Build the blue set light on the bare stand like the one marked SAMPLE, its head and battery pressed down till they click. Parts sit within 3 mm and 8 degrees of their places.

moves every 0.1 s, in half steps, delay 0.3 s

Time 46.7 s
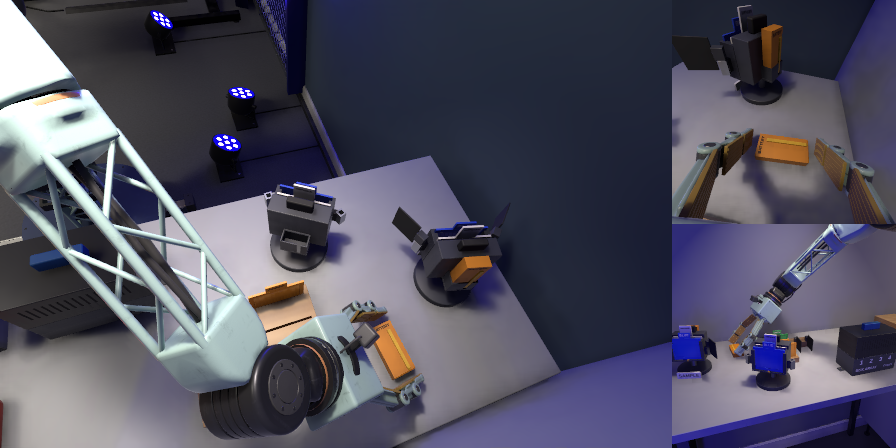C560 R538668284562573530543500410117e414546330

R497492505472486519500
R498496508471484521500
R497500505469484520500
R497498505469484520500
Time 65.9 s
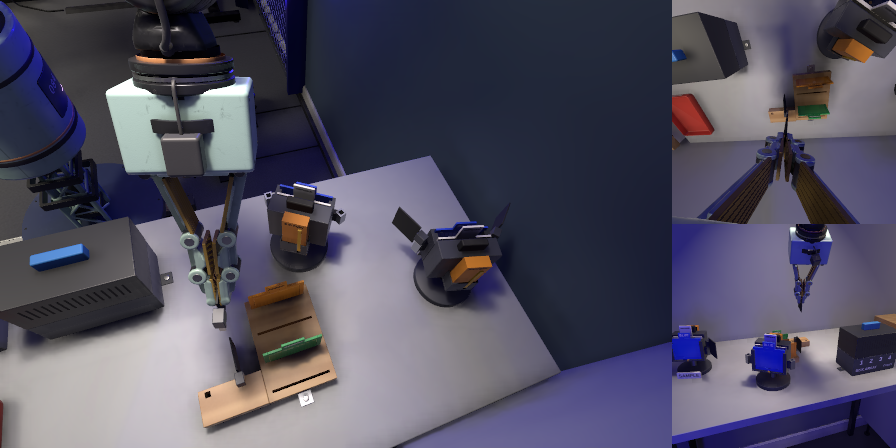C560 R472614293504586450600500507001e390468385

R569502579501534498500
R569502579501534498500
R569504579501536498500
R572506578500536500500
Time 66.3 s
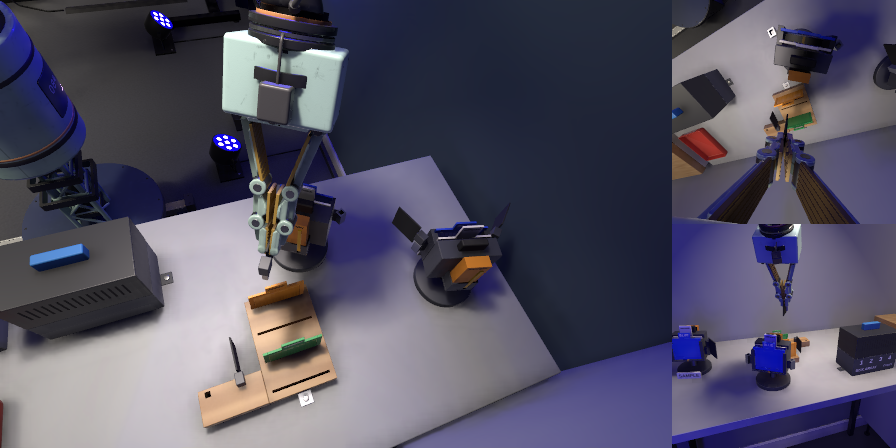C560 R487613310489587452598501479001e406477393

R570506577500536500500
R570510577501536498500
R568516576501534498500
R564534572501532498500
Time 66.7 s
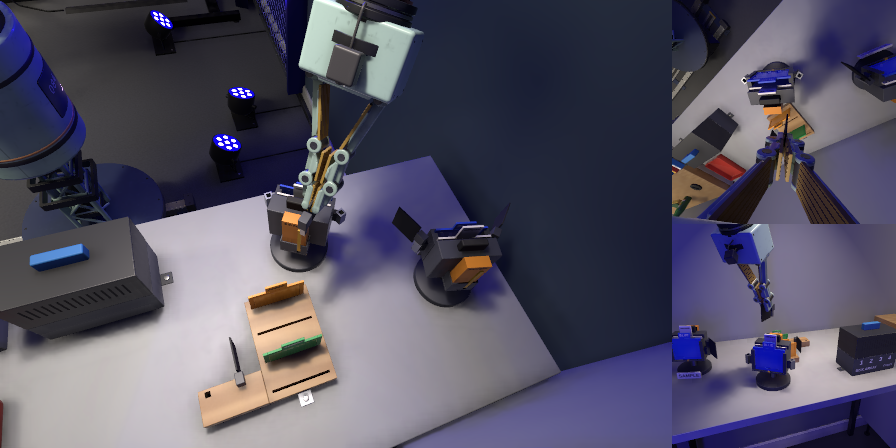C560 R500613326479587456590500457001e421488400

R555552563501530498500
R533576535500518500500
R511588508500506500500
R497578494
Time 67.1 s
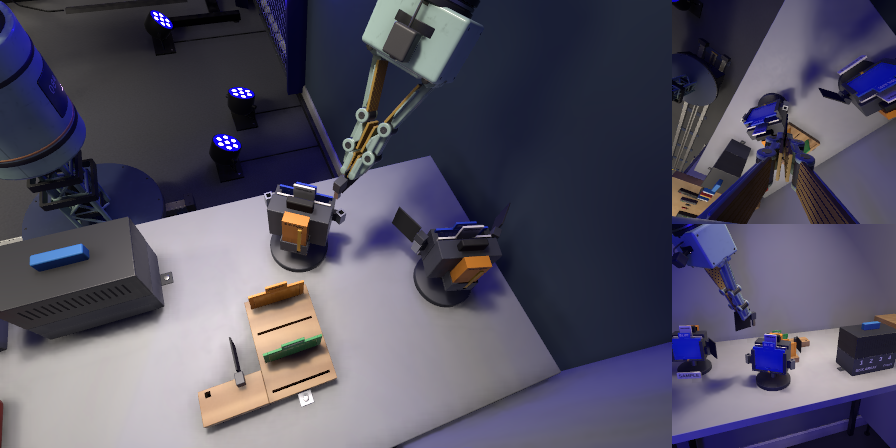C560 R517616345468588465574500433001e436506404

R491554491
R495524493
R499508497
R500500500
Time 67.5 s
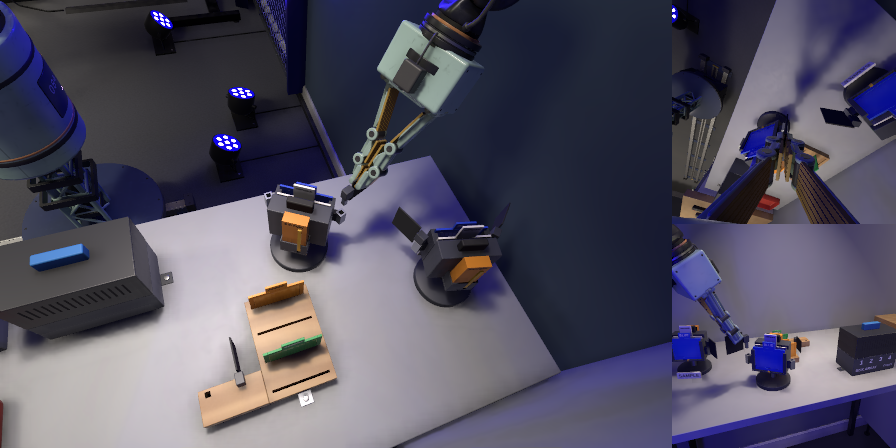C560 R521633350464587467568501427001e444519405

hold
hold
R500504500
R500508500500502500500
